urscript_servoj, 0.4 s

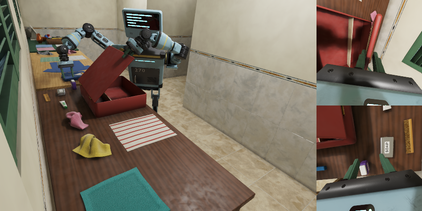R joints 39 129 -42 97 -29 54 108, 373 -603 134, 26 21 -94, 64 -77 0, 59. L joints 141 12 -75 81 -86 69 -70, 559 -98 361, 38 -58 -72, 41 -59 70, 20. Torso joints 356. Base. Camera 1812 151 654, -89 0 -45, -4 100 6
servoj([0.6744, 2.2479, -0.7261, 1.6895, -0.5003, 0.9351, 1.8772]) # right
rq_move(119) # right
servoj([2.4646, 0.2032, -1.3094, 1.4166, -1.4991, 1.2033, -1.2233]) # left
rq_move(208) # left
set_torso([0.356])
set_base([0.000, 0.000, 0.0000])

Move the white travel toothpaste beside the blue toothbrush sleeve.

servoj([0.4331, 2.1398, -0.4274, 1.5051, -0.4723, 0.9602, 1.9331]) # right
servoj([2.4646, 0.2018, -1.3094, 1.4145, -1.4985, 1.2034, -1.2249]) # left
set_base([0.000, 0.000, 0.0002])
